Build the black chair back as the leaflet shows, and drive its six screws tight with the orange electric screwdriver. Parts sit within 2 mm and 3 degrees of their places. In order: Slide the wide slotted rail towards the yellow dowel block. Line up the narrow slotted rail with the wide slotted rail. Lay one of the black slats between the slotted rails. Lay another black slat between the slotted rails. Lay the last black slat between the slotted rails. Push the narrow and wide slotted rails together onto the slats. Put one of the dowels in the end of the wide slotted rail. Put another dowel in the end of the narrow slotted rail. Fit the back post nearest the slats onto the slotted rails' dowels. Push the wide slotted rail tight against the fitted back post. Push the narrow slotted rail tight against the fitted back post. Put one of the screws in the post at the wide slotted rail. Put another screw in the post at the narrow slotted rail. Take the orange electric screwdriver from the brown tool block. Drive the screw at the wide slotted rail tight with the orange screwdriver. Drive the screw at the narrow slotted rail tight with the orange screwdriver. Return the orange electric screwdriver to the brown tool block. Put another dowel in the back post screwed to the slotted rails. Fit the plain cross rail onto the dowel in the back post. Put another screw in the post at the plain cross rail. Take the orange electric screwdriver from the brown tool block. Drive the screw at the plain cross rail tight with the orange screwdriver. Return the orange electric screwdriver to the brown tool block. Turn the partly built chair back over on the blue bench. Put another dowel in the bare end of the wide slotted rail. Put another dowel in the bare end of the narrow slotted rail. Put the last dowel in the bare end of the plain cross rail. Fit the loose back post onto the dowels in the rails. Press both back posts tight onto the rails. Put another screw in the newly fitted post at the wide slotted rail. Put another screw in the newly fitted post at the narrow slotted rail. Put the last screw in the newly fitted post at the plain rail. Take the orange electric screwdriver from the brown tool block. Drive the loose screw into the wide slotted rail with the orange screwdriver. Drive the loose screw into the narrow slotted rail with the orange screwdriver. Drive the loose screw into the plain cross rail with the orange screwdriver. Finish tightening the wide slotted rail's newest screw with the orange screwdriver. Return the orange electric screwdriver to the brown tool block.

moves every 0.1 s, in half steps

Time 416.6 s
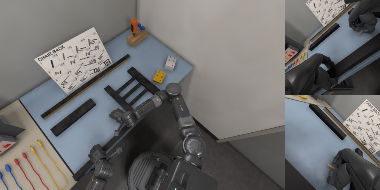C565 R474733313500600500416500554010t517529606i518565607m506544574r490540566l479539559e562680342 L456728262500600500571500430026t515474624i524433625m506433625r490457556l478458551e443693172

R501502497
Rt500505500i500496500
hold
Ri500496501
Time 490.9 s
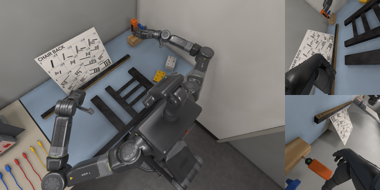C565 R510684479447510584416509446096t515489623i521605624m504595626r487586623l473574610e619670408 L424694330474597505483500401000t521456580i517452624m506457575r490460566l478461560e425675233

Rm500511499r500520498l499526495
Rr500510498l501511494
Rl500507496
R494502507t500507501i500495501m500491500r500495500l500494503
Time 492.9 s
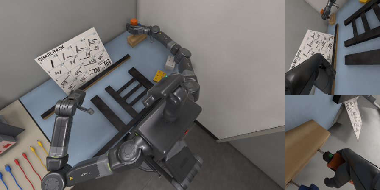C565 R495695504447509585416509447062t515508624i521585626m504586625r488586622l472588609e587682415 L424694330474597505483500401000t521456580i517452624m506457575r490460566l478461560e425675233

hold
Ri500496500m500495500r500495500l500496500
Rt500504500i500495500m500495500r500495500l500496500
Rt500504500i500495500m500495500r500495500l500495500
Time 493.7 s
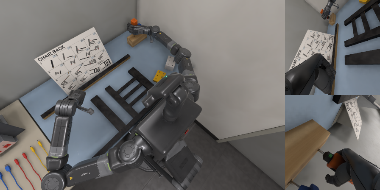C565 R495695504448509585416509447041t515518624i521574626m504573625r488574622l472575609e587682415 L424694330474597505483500401000t521456580i517452624m506457575r490460566l478461560e425675233

Rt500504500i500494500m500495500r500494500l500495500
Rt500504500i500494500m500495500r500494500l500495500
Rt500505500i500494500m500495500r500494500l500495500
Rt500505500i500494500m500495500r500494500l501495500
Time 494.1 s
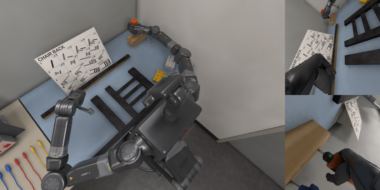C565 R495695504448509585416509447029t515523625i521567626m504567625r488567622l472569609e587682415 L424694330474597505483500401000t521456580i517452624m506457575r490460566l478461560e425675233

Rt500505500i500494500m500495500r500494500l501494500
Rt500505500i500499500m500495500r500494500l500495500
Rt500499500m500495500r500494500l500495500
Rm500495500r500494500l500499500
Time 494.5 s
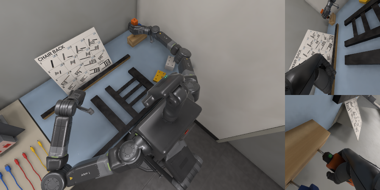C565 R495695504448509585416509447021t515527625i521565626m504561625r488560622l472563609e587682415 L424694330474597505483500401000t521456580i517452624m506457575r490460566l478461560e425675233

Rm500495500r500494500
Rm500495500r500494500l500501500
Rm500494500r500495500
Rm500494500
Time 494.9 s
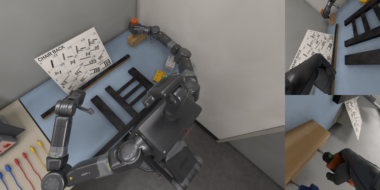C565 R495695504448509585416509447020t515524625i521565626m504555626r488552622l472564609e587682415 L424694330474597505483500401000t521456580i517452624m506457575r490460566l478461560e425675233

Rt500511498i500494499m500498499r500501499l500499500
Rt502529491i500485495m500495496l500498499
Rt505543480i499476490m501492494l501497499
Rt505538479i499475488m501491494l501495499
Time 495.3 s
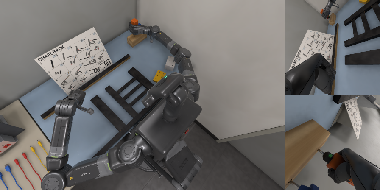C565 R495695504448509585416509447002t516537621i521560624m504548622r488553621l472563609e587682415 L424694330474597505483500401000t521456580i517452624m506457575r490460566l478461560e425675233

Rt504532483i499477490
Ri500480492m500497498
Ri500483494m500498499l501495499
hold
R500486496
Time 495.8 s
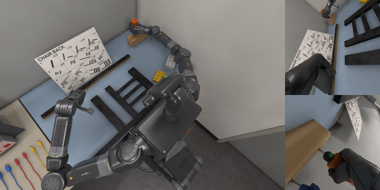C565 R495696504448509585416510447000t515538621i518557622m505545620r488553621l472561609e587683415 L424694331474597505483500401000t521456580i517452624m506457575r490460566l478461560e425675233

R500464494
R498444494498500501500
R500436496
R499436496
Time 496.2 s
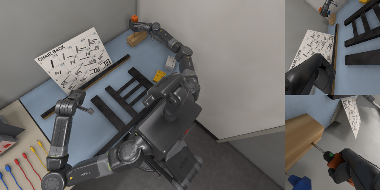C565 R495687504447509585416510447000t516538621i518557622m505545620r488553621l472560608e588678416 L425694331474597505483500401000t521456580i517452624m506457575r490460566l478461560e425675233

R499436496
R507440484
R522442463t503531484l501497500
R531456436503496501500
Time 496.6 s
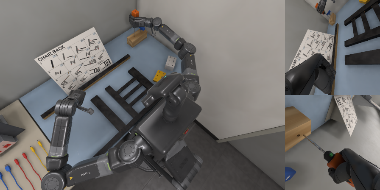C565 R496676501447509585416509447000t517538621i518557622m505545620r488553621l472559608e594671416 L424694331474597504483500401000t521456580i517452624m506457575r490460566l478461560e425675233

R525476411512488502500
R512494394519480503500t502531484l501496499
R501502390524476506500
R495508390527474504500
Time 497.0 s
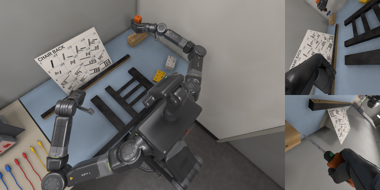C565 R499673480438498578422514438000t516538621i518557622m505545620r488553621l471558608e609673412 L425694330474597505483500401000t521456580i517452624m506457575r490460566l478461560e425675233

R492510389530472505500t501530484i502481493l502496499
R493508391528472506500
R495510390528472506500
R495508390528474506500
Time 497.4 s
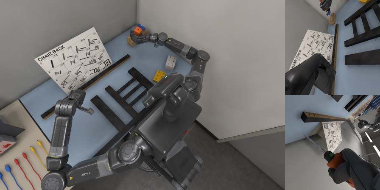C565 R497675457424481563435526429000t516538621i517557622m505544620r488553621l471557608e617679408 L424694330474597505483500401000t521456580i517452624m506457575r490460566l478461560e425675233

R493510391527474504500
R493510391529474503500t500530485
R494508393530472505500
R494508393528472506500
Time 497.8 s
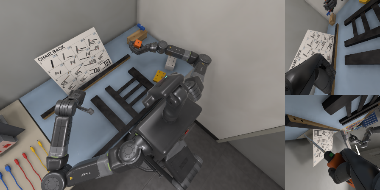C565 R494677433415468542448540424000t516538621i517557622m505544620r488553621l471557608e621684404 L424694330474597505483500401000t521456580i517452624m506457575r490460566l478461560e425675233

R494508393527474504500
R493508391527474504500e501506497
R493508391527472504500e496504501
R492508393527472504500
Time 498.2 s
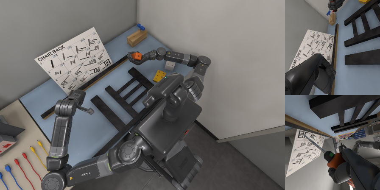C565 R493679412411459521459552425000t516538621i517557622m505544620r488553621l471557608e621686403 L424694330474597505483500401000t521456580i517452624m506457575r490460566l478461560e425675233

R493506395527474504500t499530485
R494504408523478504500
R496502431518482502500
R499500460511490500500
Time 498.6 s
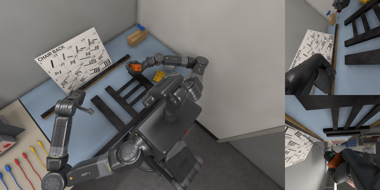C565 R491681390411455496471565430000t515538621i517557622m505544620r488553621l471557608e619688404 L424694330474597505483500401000t521456580i517452624m506457575r490460566l478461560e425675233

R500500483
hold
R502498499499498498500t499529486l502496499
R502496499
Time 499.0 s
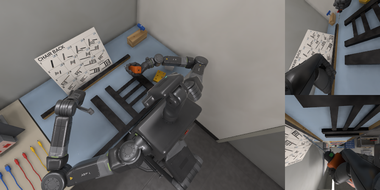C565 R490681388411455493472566430000t515538621i517557622m505544620r488553621l471557608e618689404 L424694330474597505483500401000t521456580i517452624m506457575r490460566l478461560e425675233

hold
B497500497
B489500489
B478501478
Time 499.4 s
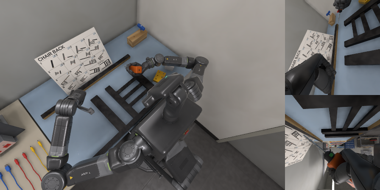C565 R492681388411455494472566430000t515538621i517557622m505544620r488553621l471557608e621689402 L426694331475597505482500402000t521456580i517452624m506457575r490460566l478461560e425675233

B466501466
R508494493 B455502455
Rt498529486l501496499 B446503447
B439504440
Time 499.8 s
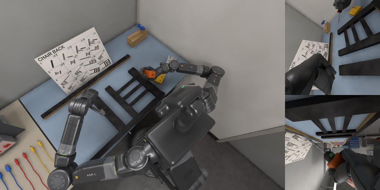C565 R518681380411455505463566435000t515538621i517557622m505544620r488553621l470557608e647688379 L445694332475597508470500405000t521456580i517452624m506457575r490460566l478461560e431675235

B435504435
B435504434
Rt498529486l502495499 B434505434
B437505438
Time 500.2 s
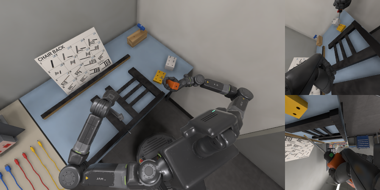C565 R555681363414455523451566443000t514537621i517557622m505544620r488553621l470556608e681688337 L474694331477597513452500412000t521456580i517452624m506457575r490460566l478461560e442675238

B442504443
B450503449
B458502457
B468501467
